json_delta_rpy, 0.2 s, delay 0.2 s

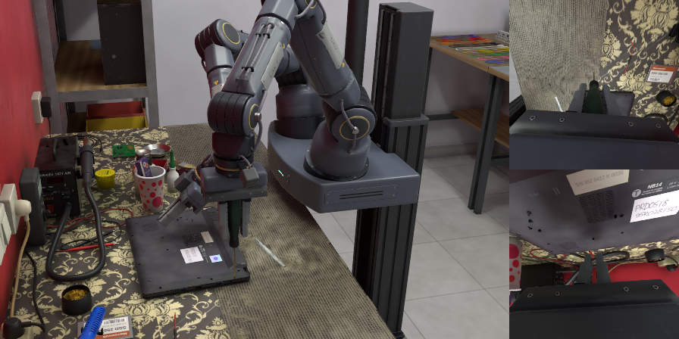R 496 207 71, 71 -6 -71, 8 100 -1, 7. L 396 507 195, 0 0 -100, 100 1 0, 26. Base. Camera 588 1452 747, -22 -89 -41, -97 23 1

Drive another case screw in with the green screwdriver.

{"right": {"position": {"x": -4.7, "y": 0.1, "z": 0.1}, "rotation": {"roll": 0.7, "pitch": 15.3, "yaw": -0.1}, "grip": 0.08}, "left": {"grip": 0.00}}
